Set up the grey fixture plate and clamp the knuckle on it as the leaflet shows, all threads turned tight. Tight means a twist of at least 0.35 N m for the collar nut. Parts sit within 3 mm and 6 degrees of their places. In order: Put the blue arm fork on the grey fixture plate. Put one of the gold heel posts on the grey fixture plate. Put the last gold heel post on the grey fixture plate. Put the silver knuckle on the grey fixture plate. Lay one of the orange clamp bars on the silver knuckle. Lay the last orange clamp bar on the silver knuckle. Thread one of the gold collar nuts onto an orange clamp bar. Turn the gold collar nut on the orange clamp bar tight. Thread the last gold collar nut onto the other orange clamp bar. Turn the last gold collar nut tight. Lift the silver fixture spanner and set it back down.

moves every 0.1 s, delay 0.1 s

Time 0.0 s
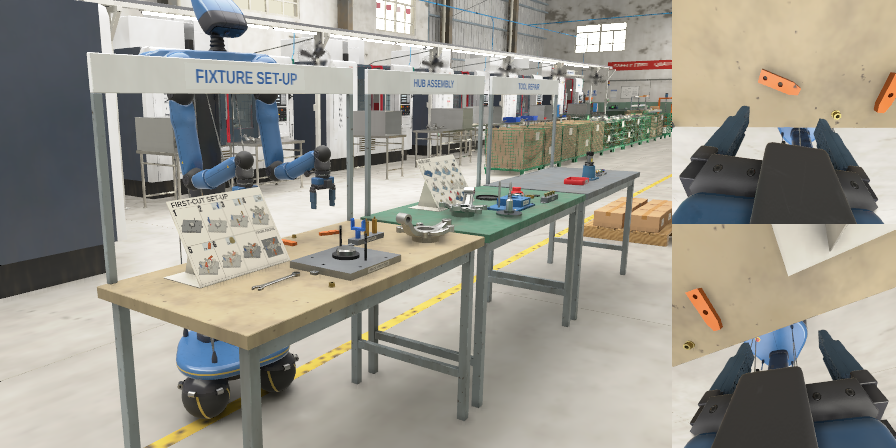C512 R413618841500600500424500434094e353583888 L488618906500600500425500434094e433583958

hold
R493499504500503499500 L495499505
R482499509499507499500 L486499512499500499500
R471498515499513498500 L476498521498500498500
R461497520499520498500 L469497528498500498500
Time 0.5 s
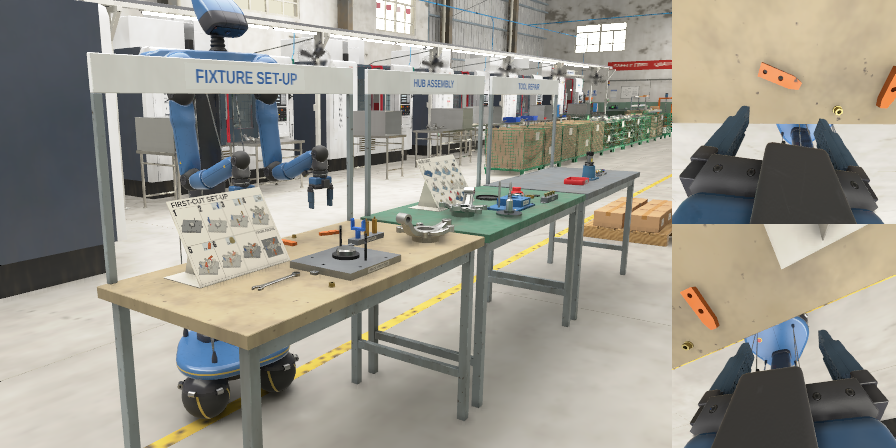C512 R408618843501600499420500441094e349584890 L485618909501600499425500434094e430584961

R456497523499525499500 L465497532
R455498524501529500500 L464498532
R456498523502530501500 L465498532501500501500
R456498522502530502500 L466498532502500502500
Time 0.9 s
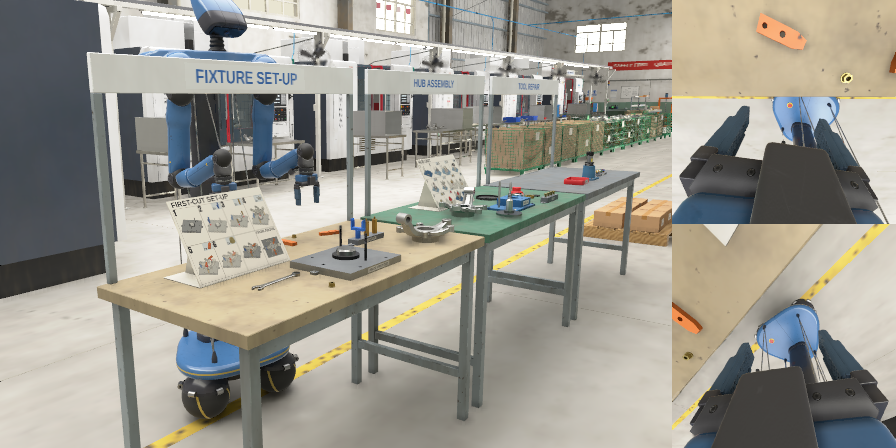C512 R386617855502600499402502483094e330583908 L467617925502600498425500434094e411583979

R457498522502528502500 L467499531502500502500
R459498522501524501500 L467499529
R465498519500517501500 L472498525501500501500
R474499514500511501500 L480498518
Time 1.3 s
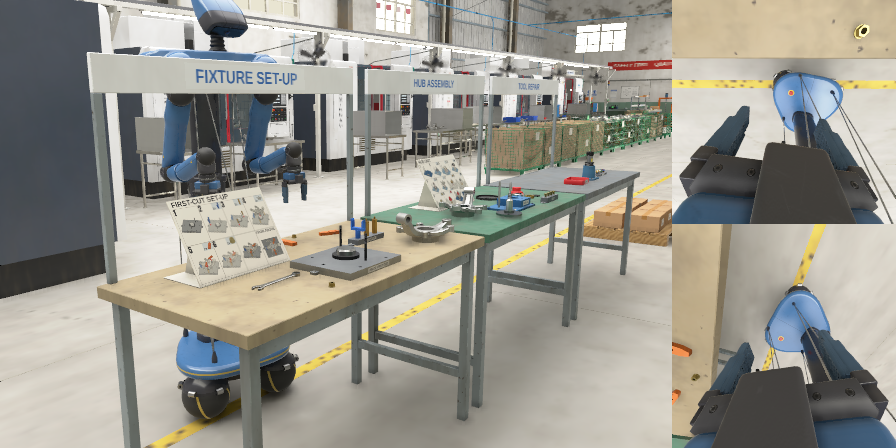C512 R368616864501600500402501519094e319577924 L453616937500600500425500434094e398577992

R485500507500506501500 L489499510
L497500503
R501500499
hold
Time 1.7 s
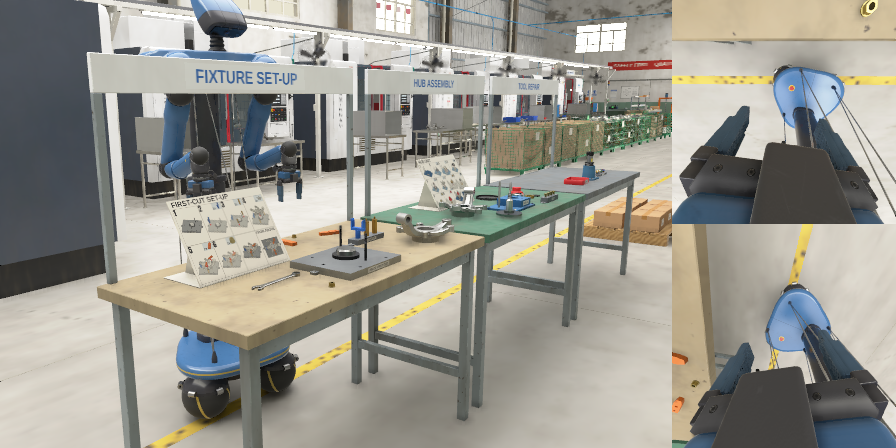C512 R365616866500600500403500524094e318576928 L450616940500600500425500434094e395576995

hold
hold
L499500501 B499498501
B498495502
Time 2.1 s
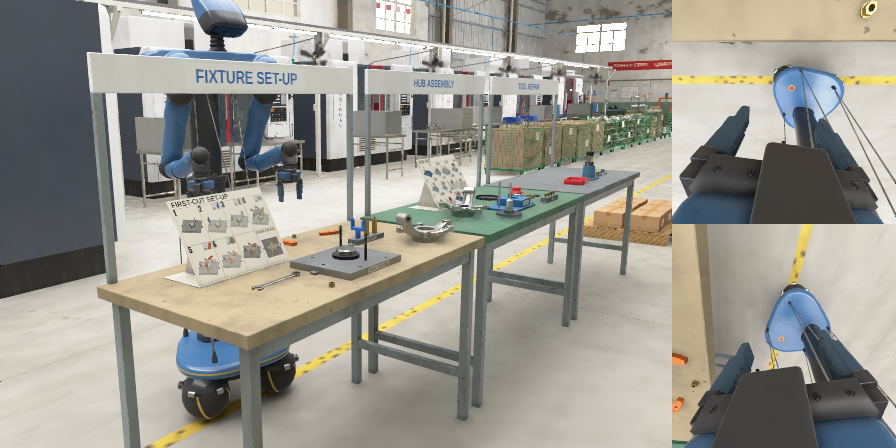C512 R365616866500600500403500524094e317576928 L450616940500600500425500434094e395576995

B498493504
B498491505
B497488506
B496486507
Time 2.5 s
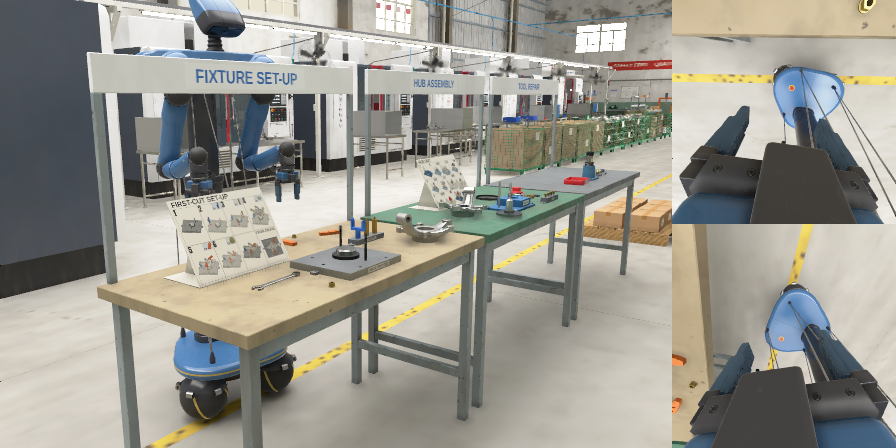C512 R362616864500600500403500523094e314576925 L446616939500600500426500433094e390576994

B496484508
B495482509
B494480510
B494478511
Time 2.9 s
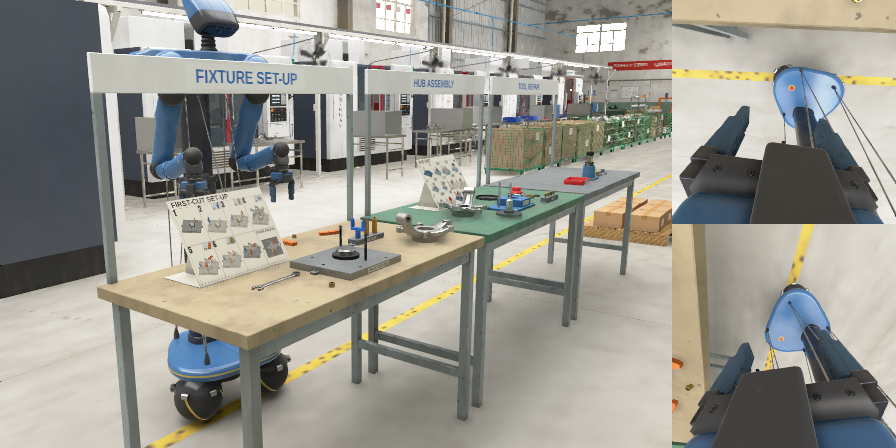C512 R357616860500600500402500520094e307576920 L439616938500600500428500431094e382576991

B494476512
B493474513
B492472514
B492470515
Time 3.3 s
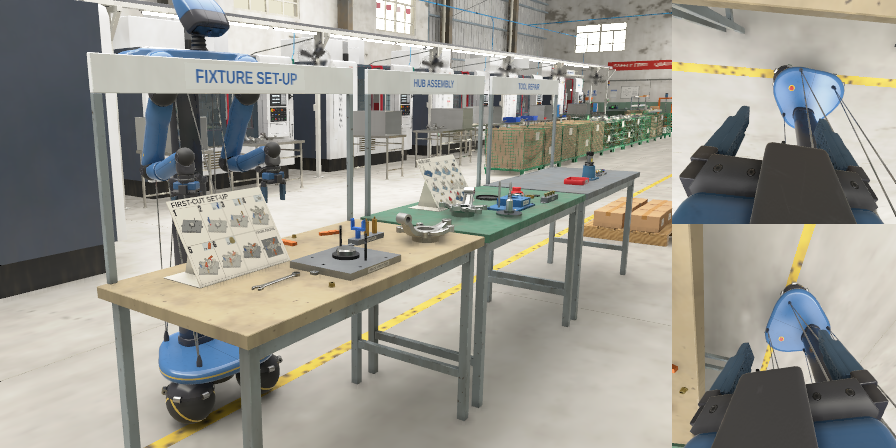C512 R350616855500600500401500516094e297576912 L429616936500600500430500428094e369576986

B491468516
B491467517
B490465518
B490463518
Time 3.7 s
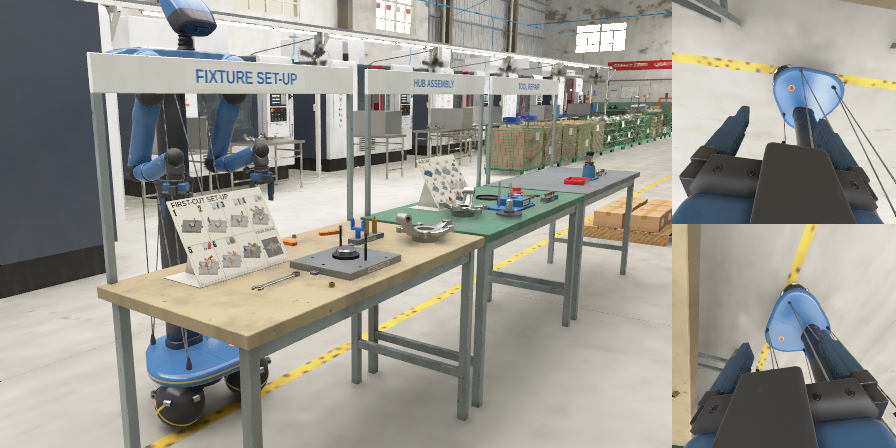C512 R341616847500600500401500511094e286576902 L415616932500600500434500425094e353576979

B490462519
B490461520
B489459521
B488457521
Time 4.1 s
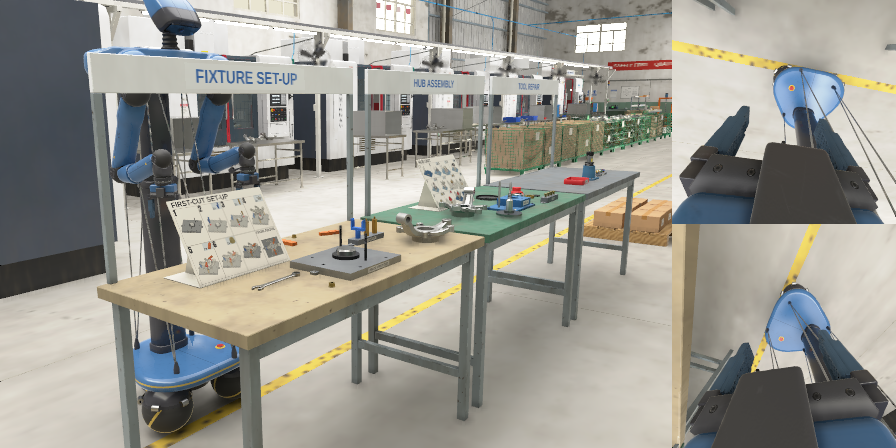C512 R331616837500600500400500505094e272576888 L400616927500600500439500421094e335576970

B488456522
B488455522
B488454523
B488453524
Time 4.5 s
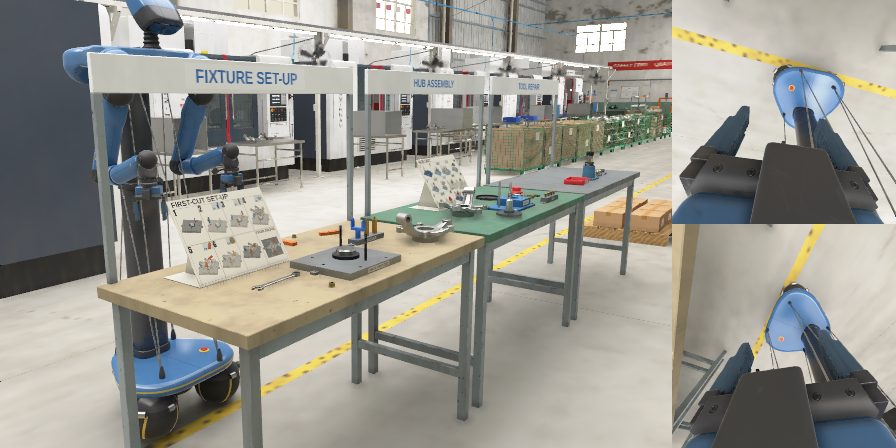C512 R320616825500600500400500498094e258576872 L382616919500600500445500417094e315576958

B488453524
B487452524
B487451525
B487450525
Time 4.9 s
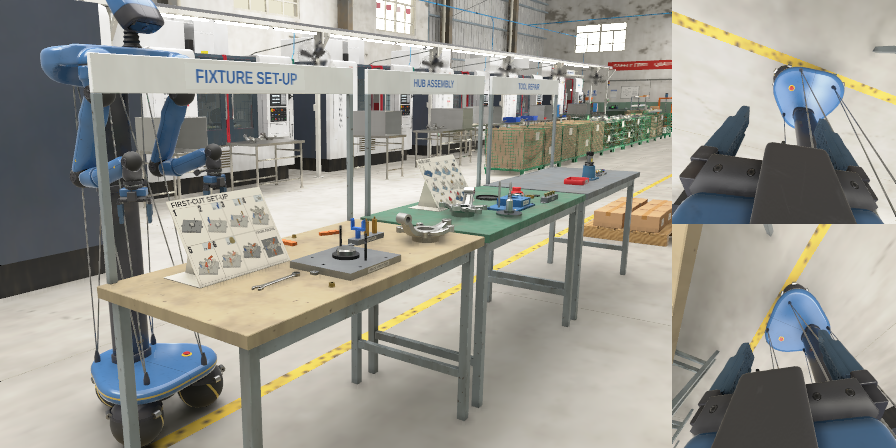C512 R309616812500600500401500490094e244576854 L365616910500600500451500413094e294576943

B487449525
B487449525
B487450525
B486449526
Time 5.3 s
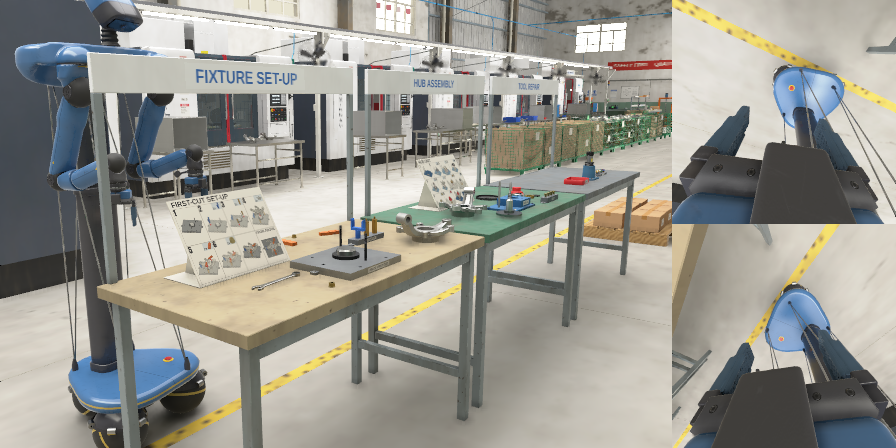C512 R299616796500600500402500482094e231576833 L347616899500600500458500409094e274576927

B486449526
B487449526
B487449525
B487450525
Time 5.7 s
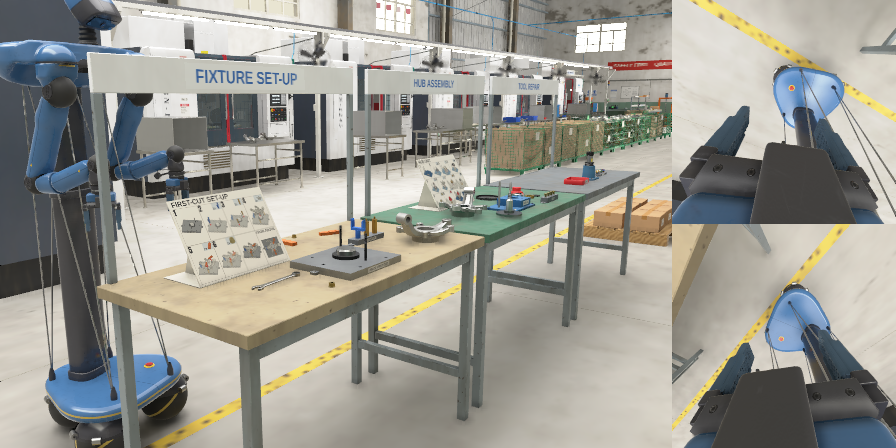C512 R291616781500600500403500474094e220576812 L329616887500600500466500406094e255576908

B487450525
B487450525
B487451525
B487452525
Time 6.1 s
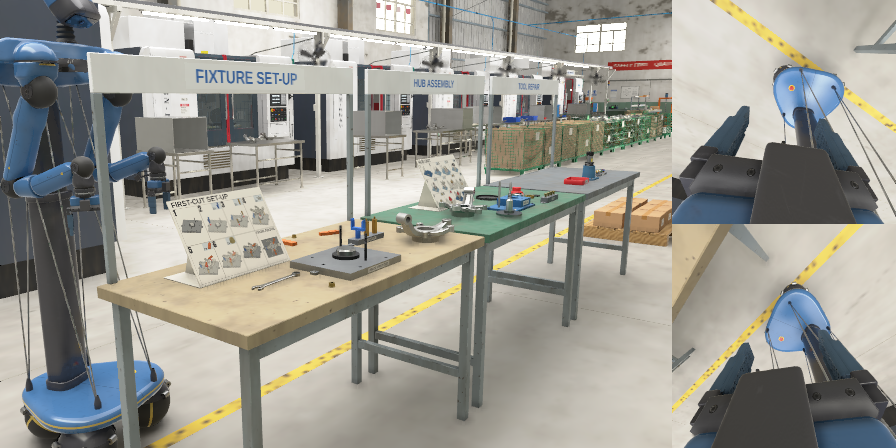C512 R283616764500600500406500467094e210576790 L314616873500600500473500404094e238576889

B487452524
B487453523
B488454523
B488455523
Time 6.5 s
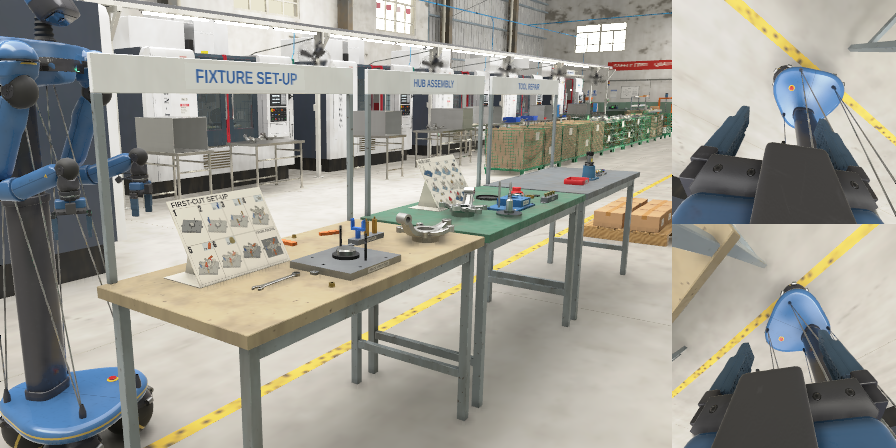C512 R277616749500600500408500460094e203576769 L300616859500600500481500402094e223576870

B488456522
B489457521
B489458521
B489460520
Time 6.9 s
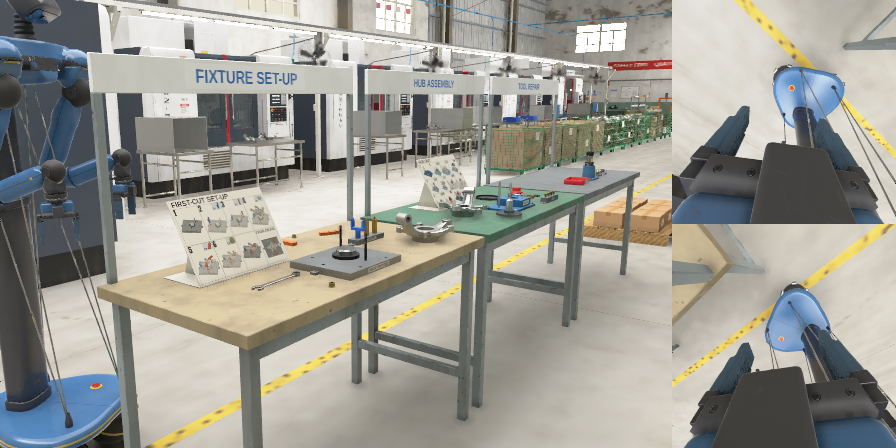C512 R273616734500600500411500454094e197576749 L288616846500600500487500401094e211576851

B490462519
B490463519
B490464518
B491466517
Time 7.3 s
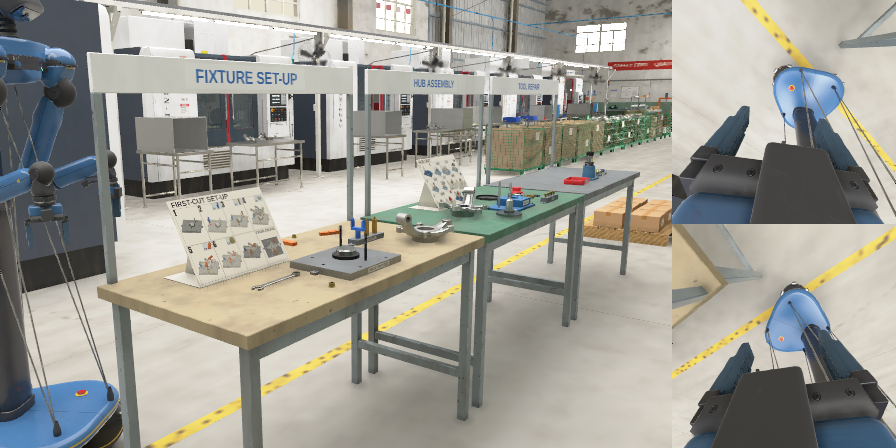C512 R271616721500600500414500449094e194576731 L279616834500600500493500400094e201576834

B492468516
B492470515
B492472514
B493474513
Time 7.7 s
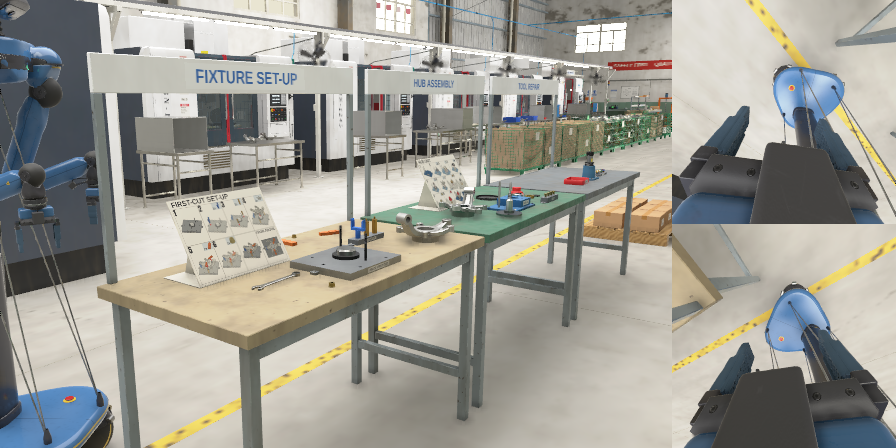C512 R269616710500600500417500445094e192576717 L272616823500600500498500400094e194576820

B493476512
B494478512
B494479511
B495482509
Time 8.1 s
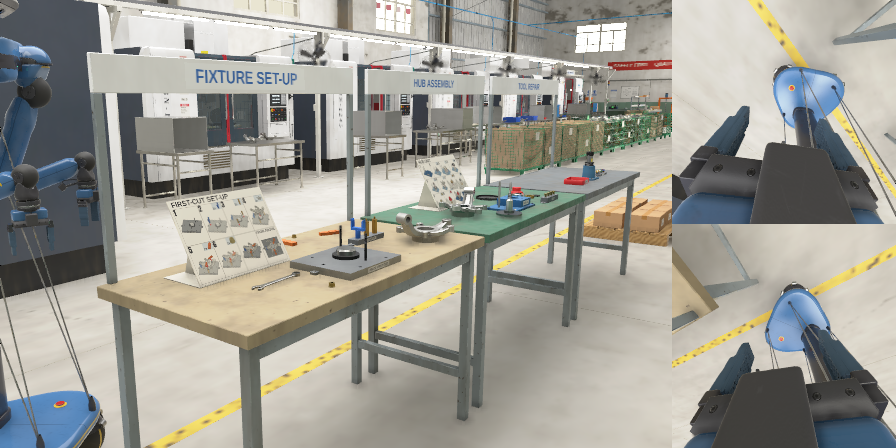C512 R268616702500600500419500442094e190576706 L267616815500600500501500400094e189576809

B495484508
B496486507
B497488506
B498491504
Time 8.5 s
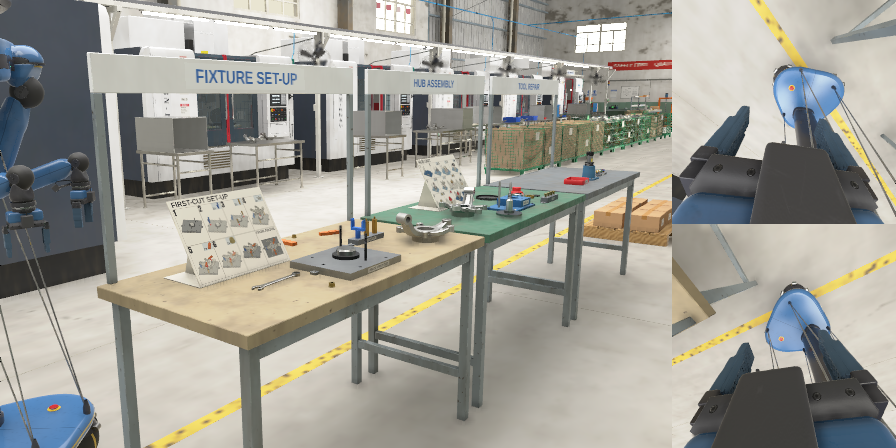C512 R267616697500600500420500440094e190576699 L264616810500600500504500400094e186576802

B498493503
B498495503
hold
B500499500
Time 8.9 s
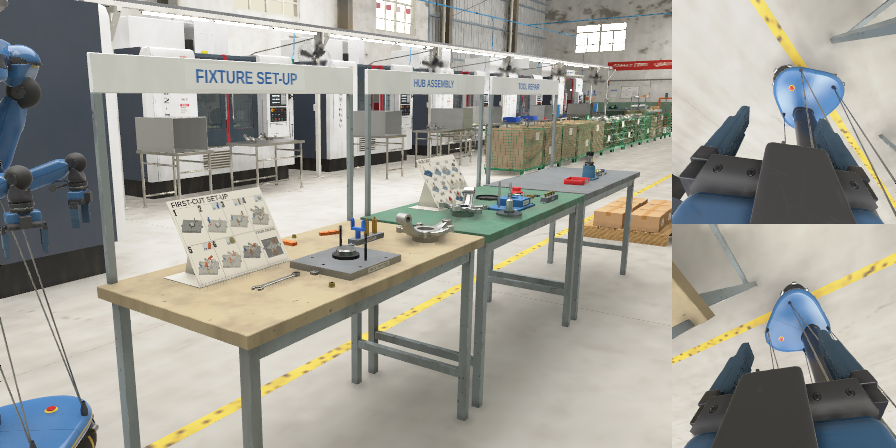C512 R267616695500600500421500439094e190576697 L263616808500600500504500400094e185576800

B500498501
B500496502
B500494503
B500491504
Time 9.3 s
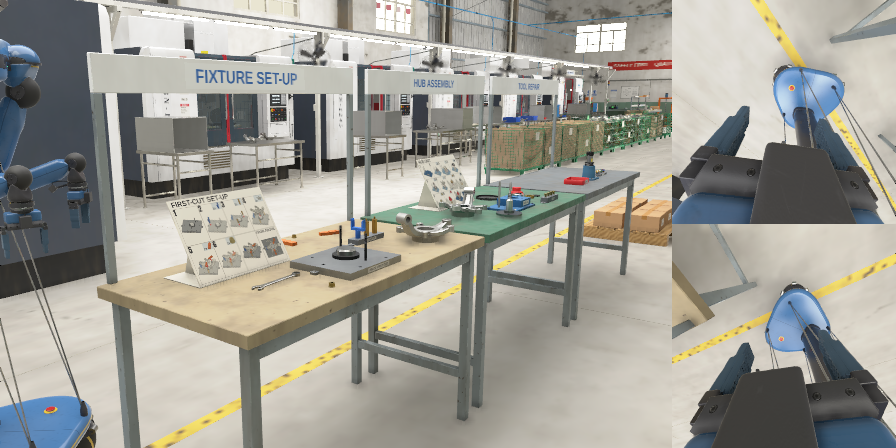C512 R268616694500600500421500439094e190576695 L262616807500600500505500400094e185576798

B500489505
B500487505
B500485506
B500482508
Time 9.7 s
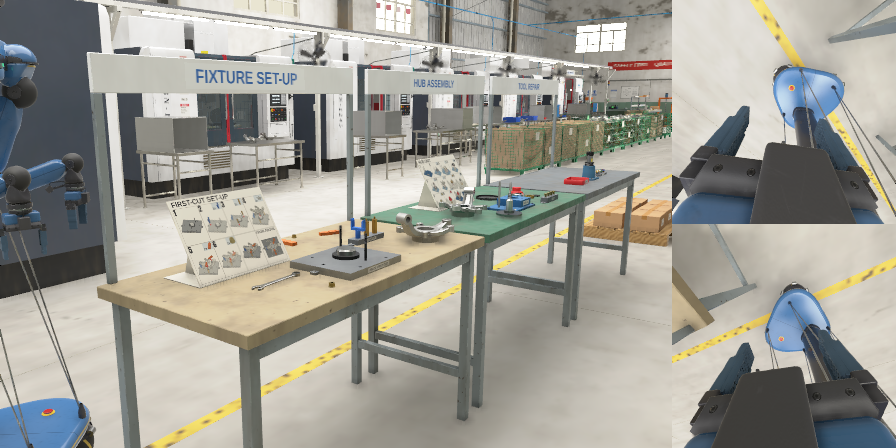C512 R269616689500600500422500438094e191576689 L262616802500600500507500400094e185576792

B500480509
B499479510
B499477511
B500474512
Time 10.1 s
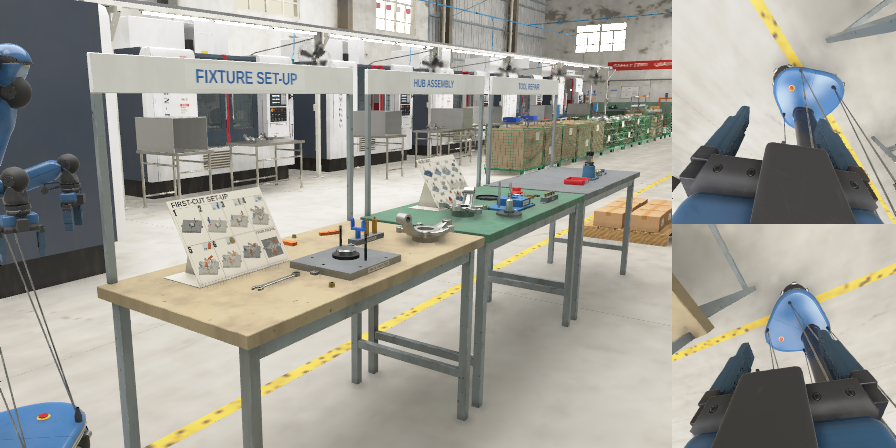C512 R271616682500600500424500435094e193576679 L260616794500600500510500400094e184576782

B500472512
B500471513
B500469514
B500466515
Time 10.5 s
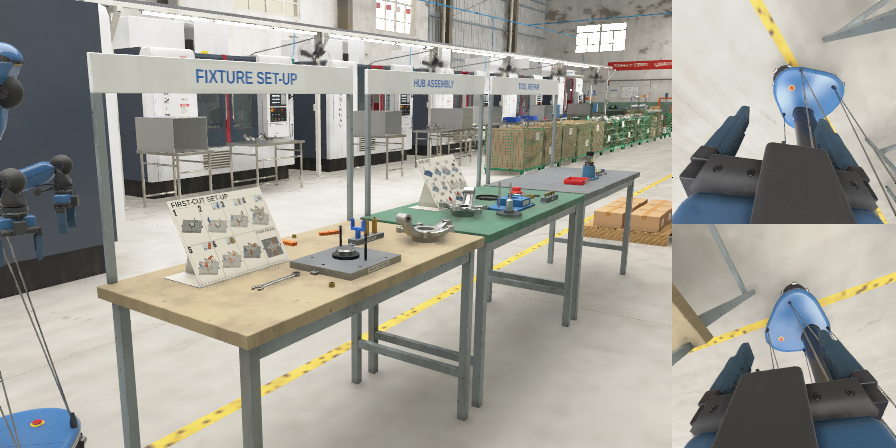C512 R274616671500600500427500432094e197576666 L259616783500600500514500401094e183576768

B500465516
B500463517
B500461518
B500459518
